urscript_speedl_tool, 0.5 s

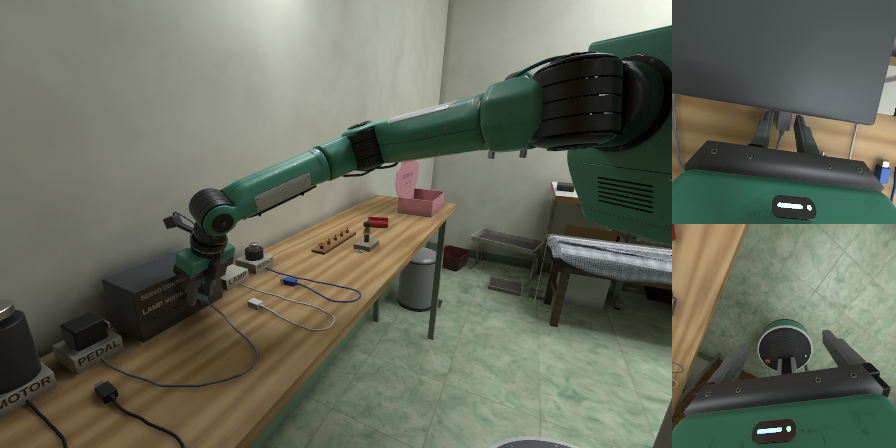R 550 107 1075, 0 100 0, 97 0 25, 110. L -292 364 633, -30 94 17, 50 0 87, 31. Base. Camera 1216, 0 30 95, 100 0 0

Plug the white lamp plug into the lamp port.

speedl(in_tool([0.000, 0.000, 0.000, 0.00, 0.00, 0.00]), a=5) # right
rq_move(0) # right
speedl(in_tool([-0.007, 0.009, -0.047, 0.00, 0.00, 0.00]), a=5) # left
rq_move(163) # left
set_base([0.000, 0.000, 0.000])
